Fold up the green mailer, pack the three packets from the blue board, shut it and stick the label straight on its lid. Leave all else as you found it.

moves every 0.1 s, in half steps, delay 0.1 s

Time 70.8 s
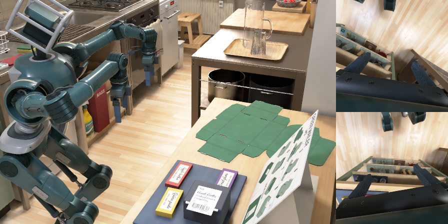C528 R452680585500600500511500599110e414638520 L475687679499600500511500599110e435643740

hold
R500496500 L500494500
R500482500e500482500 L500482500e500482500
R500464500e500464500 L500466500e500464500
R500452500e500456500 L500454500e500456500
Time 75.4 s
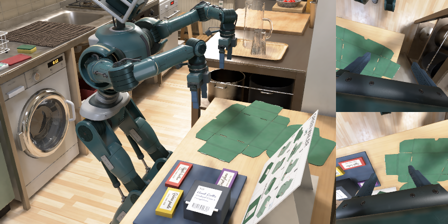C528 R530671585510599496541500591080e462625545 L563667678500600500540500592110e543624749

R583550447492500482460e523526506
R578546449493500485460
R549528469495498490460
R517510489498498495460
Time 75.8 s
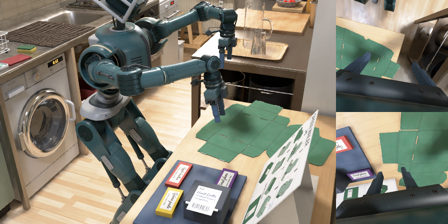C528 R546681575520597491541500591048e468630547 L564667678500600500540500592110e543624749

R503500499499500497465
hold
hold
hold
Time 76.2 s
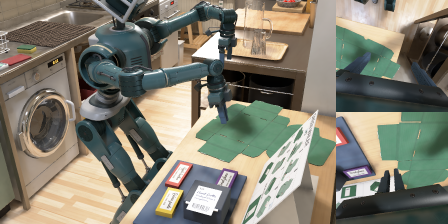C528 R550683572524597489540500592008e468630547 L564667678500600500540500592110e543624749

L503500499498500499500
L506502496496500499500
L509502493494500498500
L512502490491502495500
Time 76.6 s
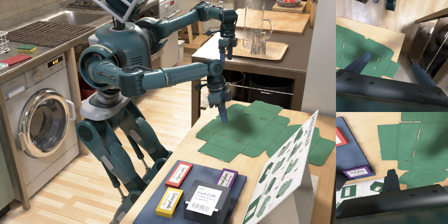C528 R550683572524597489540500592000e468630547 L564668678500600499540501592110e543624749

L518504485488502492500
L523504483484502490500e496506511
L526504480481504489500e493502514
L531502479479504486500e493502514
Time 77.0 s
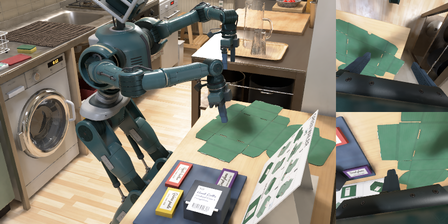C528 R550683572524597489540500592000e468630547 L568668675505599490542507591110e543625751

L534498476478504486500e495508515
L538496476474506482500e494512517
L543494475474508478500e491508520
L547488474473508475500
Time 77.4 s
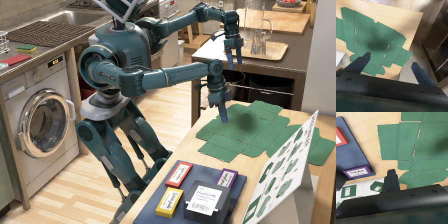C528 R550683572524597489540500592000e468630547 L574668670514596476545515588110e541627754

L549480475471508473500
L550476478470508470500e487512525
L552470480470510466500e487512523
L551462482469510463500e487516525
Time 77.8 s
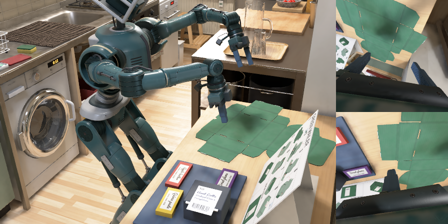C528 R550683572524597489540500592000e468631547 L586665664532582453556524579110e539629758

L550456486468510459500e485512524
L545450493471512456500e482512527
L539440497473512452500e482514527
L533436503474512448500e482518526
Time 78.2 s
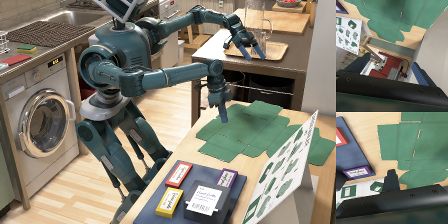C528 R550683572524597489540500592000e468630547 L597655661548557433570521568110e536632764

L523430506476514443500e480514527
L514426507480516436500e481512523
L502420507484520426500e485514518
L487420502493522413500e489512513
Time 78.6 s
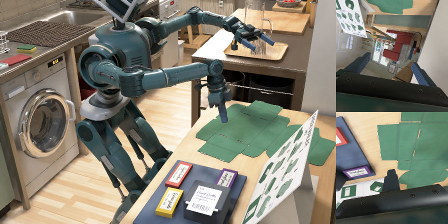C528 R550683572524597489540500592000e468630547 L603640662557521421581498558110e532635769

L467424492505522396500e493504508
L447436477516522383500
L433456461524524379500
L428482453528522380500
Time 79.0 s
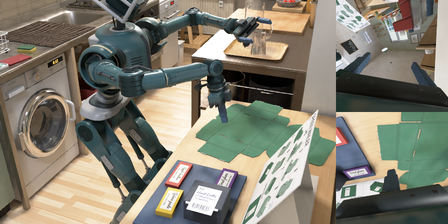C528 R550683572524597489540500592000e468630547 L596624660542484411564436542110e530637771

L421500446528522379500
L423518447527522382500
L425534450527524382500
L429548455525526383500
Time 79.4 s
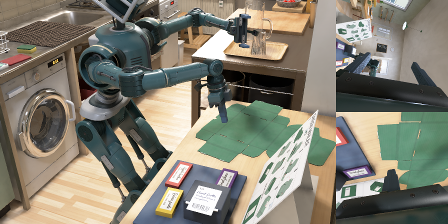C528 R550683572524597489540500592000e468630547 L580623649508483402490402517110e535636766

L437560463521530387500
L444572472520534390500
L452580481521536395500
L462584488519540399500
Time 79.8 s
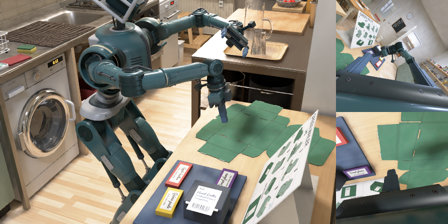C528 R550683572524597489540500592000e468630547 L565636640479507402419442513110e540635759

L474586495519544400500
L489586502520546407500
L499584510520546414500
L509580516520548420500
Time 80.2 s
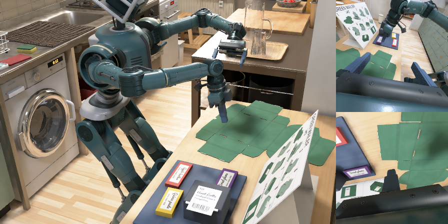C528 R550683572524597489540500592000e468630547 L559655639467543416409508540110e543633752

L519574519522548425500e512498472
L528566523524548428500e513500471
L534558523524546434500e513500471
L540550525525544441500e509496474
